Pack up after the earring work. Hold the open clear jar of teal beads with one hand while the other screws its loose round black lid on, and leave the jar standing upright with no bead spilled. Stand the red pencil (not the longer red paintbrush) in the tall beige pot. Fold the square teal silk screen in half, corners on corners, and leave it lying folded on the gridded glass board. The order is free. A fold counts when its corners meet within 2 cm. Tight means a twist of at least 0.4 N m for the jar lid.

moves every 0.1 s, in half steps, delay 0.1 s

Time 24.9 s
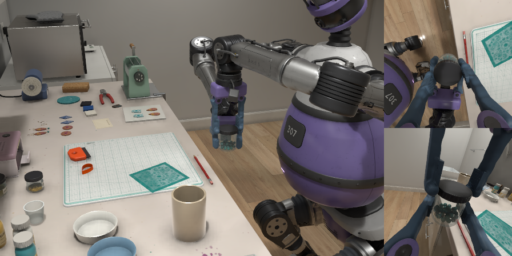C523 R524622504497507400400500503046e509588632 L524614509500600500403500475053e573565446

L500508500500574500500
L500508500500588500500
L500508500500592500500
L498506499499594502500
L498506499499594502500
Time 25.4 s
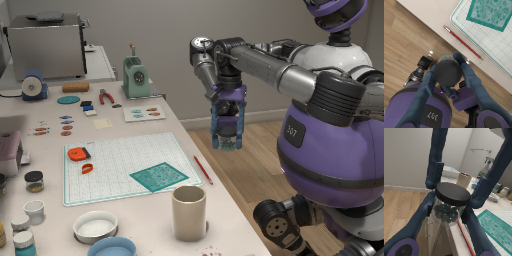C523 R524622505497507400400500503046e509588632 L524615509500600500414500552053e571570445

L500506500500594500500
L500506500502594501500
L497508501502594501500
L497506501499594502500
L497506501499596502500
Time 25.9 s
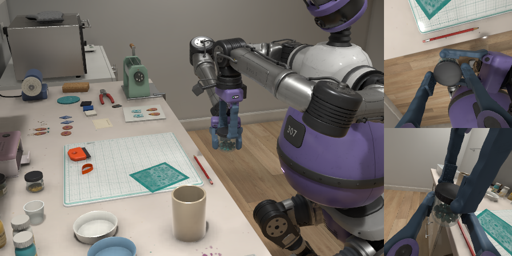C523 R524623505497507400400500503046e509588632 L524615509500600500486500599053e570575445

L499508502502596501500
L499508502502594501500
L499506502500594500500
L499506502500594500500
L499508502500594500500
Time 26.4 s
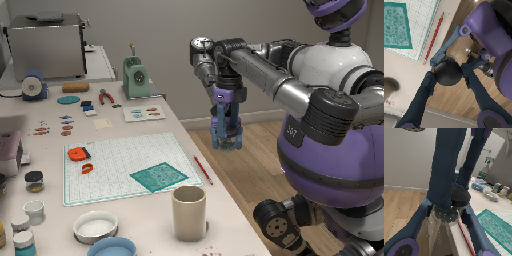C523 R524623505497507400400500503046e509588632 L524615509500600500569500573053e569579445

L499508502500594500500
L499508502500596500500
L499508502502596501500
L499508504500594500500
L499508504500594500500
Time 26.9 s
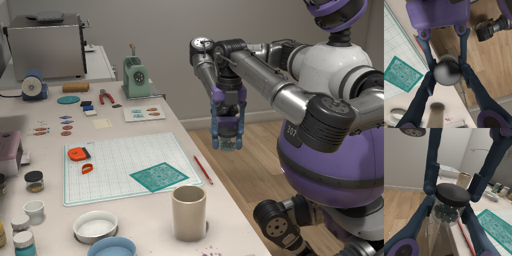C523 R524623505497507400400500503046e509588632 L524616508500600500600500492053e568583445

L499508504500594500500
L499508502502594501500
L501508503502584501500
L501506503502572501500
L501508503500560500500
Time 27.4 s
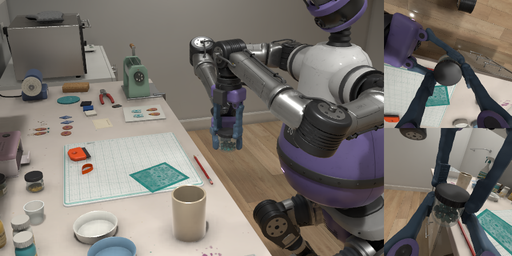C523 R524623505497508400400500503046e509588632 L524616509500600500568500427053e567586446

L499508502500552500500
L499508502502542501500
L499508502502534501500
L501510503502530501500
L501508503500526500500
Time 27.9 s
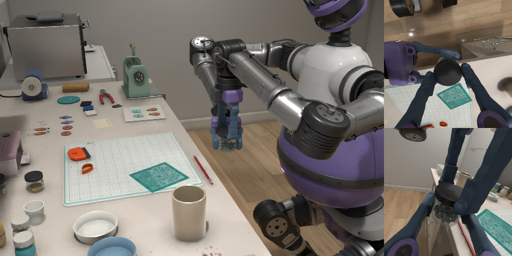C523 R524623505496508400400500504046e509587632 L524616509501600500531500405053e566587446

L501508503500526500500
L501508503502526501500
L502510501502526501500
L502510501502524501500
L501510503500516500500
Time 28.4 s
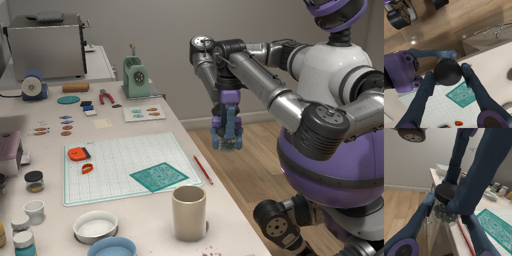C523 R524623505495507400400500505047e509587631 L524616508500600500511500401053e566588446

hold
L503510503500506500500
hold
L502510501500506500500
L501508503500516500500
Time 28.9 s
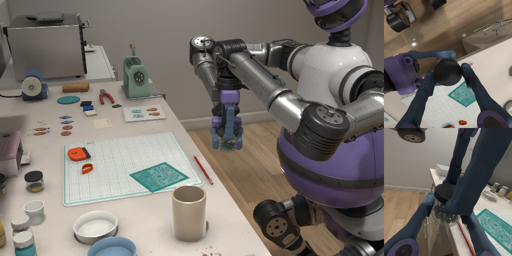C523 R524623505495507400400500505046e509587631 L524616509500600500508500400053e566588446

L501508503501526498500
L503510503501530498500
L502508501500526500500
L503508499500524500500
L503508499500522500500
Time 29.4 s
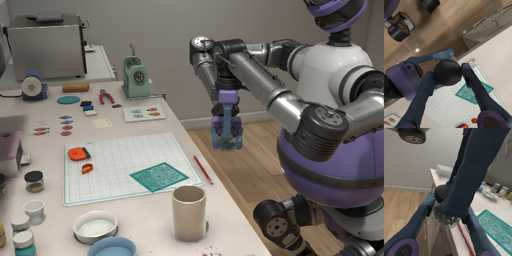C523 R524622504496507400400500504045e509588631 L524616509500600500487500401053e566588447

L502508501498518499500
L502508501498516499500
L502508501500512500500
L503508499
hold
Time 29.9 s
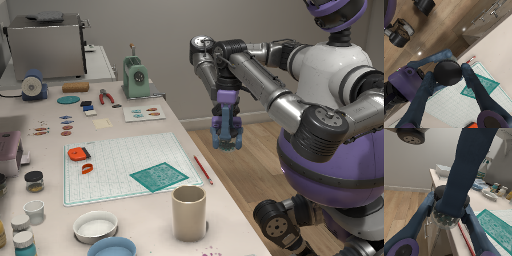C523 R524622504495507400400500505045e509587631 L524616509499600501478500402053e566589447

hold
R500500500500500500500
hold
hold
hold
R500500500500500500500
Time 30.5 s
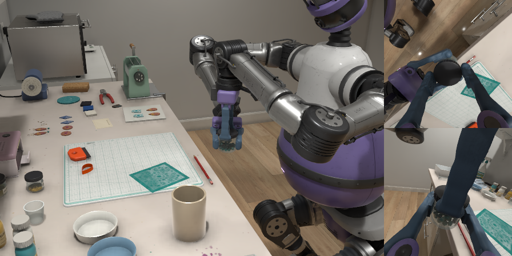C523 R524623504494507400400500506045e509586630 L524616509499600500477500403053e566589446

hold
hold
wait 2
R500498500500498500540
hold
hold
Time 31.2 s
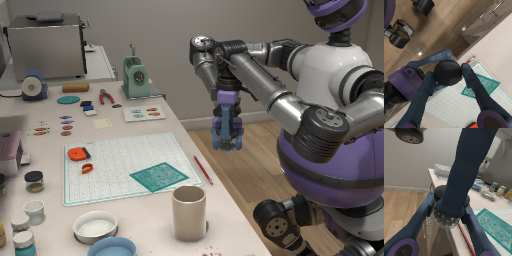C523 R524622504493506400400499507053e509586630 L524617509500600500476500403053e566589446

hold
hold
hold
R502500513501496498500
R504496539501494498500
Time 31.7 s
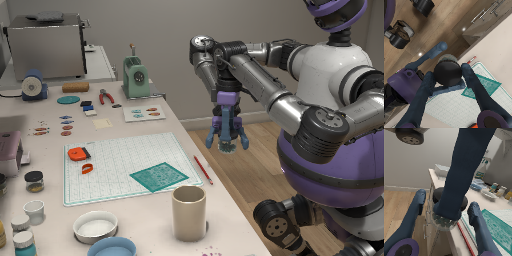C523 R524622505495507400400500505085e509587632 L524617509500600500476500403053e566589446

R503492560500496500500 L496500499498492499500e503486497
R505492571 L493500496498476499500e506470496
R508490581 L489500488500456500500e514454490
R513484587 L484500484502440501500e518442489
R517480588 L483500482502432501500e516460491
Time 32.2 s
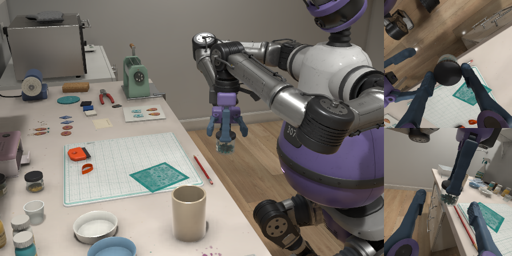C523 R526619525496507400400500504085e513587654 L522617507500600500506500400053e569580445

R519478587 L481500481500426500500e508486494
R519478576 L479500480500424500500e503494499
R515482556 L479500480500424500500e503494499
R508490532 L481500481500424500500e503494499
L481502481500424500500e499494502
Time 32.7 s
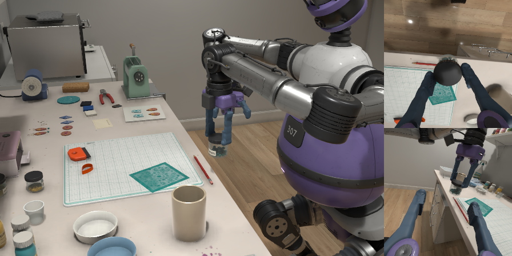C523 R530614543496507400400500504085e524587674 L516617501500600501570500429053e570577444

R502500501 L479500480500424500500e499494502
L479500480500426500500e503496499
L481500481499426502500e499494502
L481502481497424501500e499496502
L479502480500424500500e499496502
